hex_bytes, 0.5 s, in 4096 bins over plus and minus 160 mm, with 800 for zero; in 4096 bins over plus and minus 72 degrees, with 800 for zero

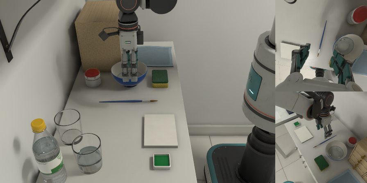R -40 503 822, 0 100 0, 3 0 100, 81. Camera 647, -2 59 81, 100 3 0

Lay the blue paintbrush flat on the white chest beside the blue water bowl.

802807783804809800001
